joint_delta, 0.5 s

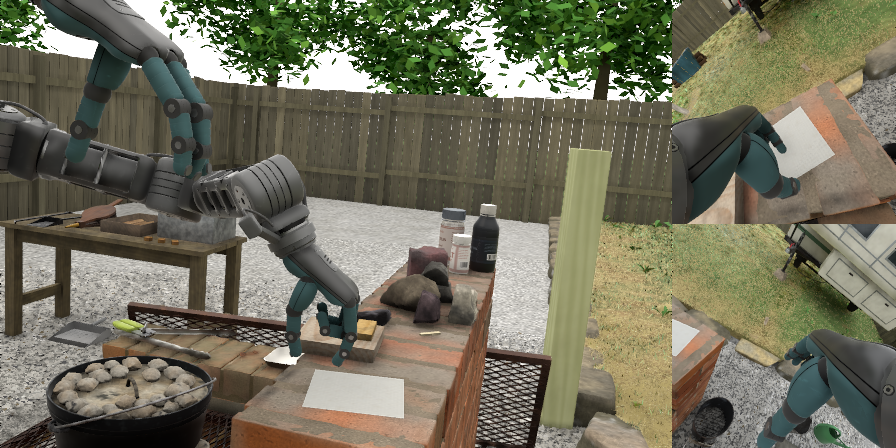R joints 100 40 -69 91 -110 94 -134, 609 -184 1238, 0 0 -100, 100 0 0, 96, tips 15 -12 123, 21 106 124, 4 106 125, -13 107 122. L joints 75 24 -70 75 47 -82 57, 686 124 980, -10 -2 -99, -98 -19 11, 25, tips 15 -19 125, 15 -74 126, 6 -44 75, -10 -40 66. Torso joints 333. Base. Camera 929 -663 1279, -28 95 -16, 95 29 8

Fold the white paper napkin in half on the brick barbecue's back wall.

L473501493495482527507501t500500500i500500500m500500500r500500500 B500500500
